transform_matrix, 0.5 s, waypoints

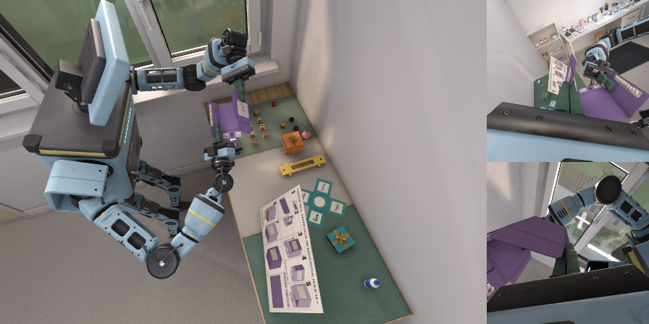R 465 -43 430, -2 93 37, -80 21 -56, 1. L 563 -5 516, 1 -92 -38, -84 20 -51, 0. Base. Camera 559 -599 1142, -1 49 -87, 99 -8 -6
right matrix: 0.600 -0.800 -0.015 0.465 0.306 0.212 0.928 -0.043 -0.739 -0.562 0.371 0.430; gripper: 0.001
left matrix: -0.546 -0.838 0.012 0.563 -0.326 0.200 -0.924 -0.005 0.772 -0.508 -0.382 0.516; gripper: 0.000
base: 0.000 0.000 0.000

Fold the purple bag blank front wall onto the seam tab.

right matrix: 0.583 -0.812 -0.021 0.466 0.313 0.201 0.928 -0.042 -0.750 -0.548 0.371 0.430; gripper: 0.000
left matrix: -0.585 -0.811 0.007 0.561 -0.311 0.217 -0.926 -0.005 0.749 -0.544 -0.379 0.515
